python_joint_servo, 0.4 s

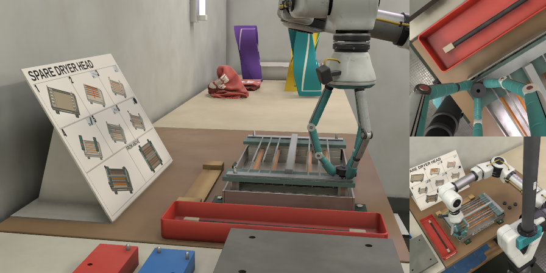R joints 109 -4 -87 95 -79 91 -20, 343 205 68, 0 1 -100, 50 -87 -1, 21, tips 0 -16 200, 17 8 199, -14 9 198. Torso joints 251. Camera 368 1149 325, 22 -95 -21, -97 -23 0
arm.servo_j([1.905, -0.071, -1.515, 1.661, -1.371, 1.584, -0.351])
arm.gripper.move(0.021)
arm.move_thumb(0.000, -0.016, 0.200)
arm.move_index(0.017, 0.008, 0.199)
arm.move_middle(-0.014, 0.009, 0.198)
torso.move(0.251)

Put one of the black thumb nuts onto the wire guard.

arm.servo_j([1.979, -0.065, -1.588, 1.666, -1.301, 1.505, 0.760])
arm.gripper.move(0.006)
arm.move_thumb(0.000, -0.004, 0.196)
arm.move_index(-0.003, 0.005, 0.193)
arm.move_middle(0.002, -0.003, 0.191)
torso.move(0.253)
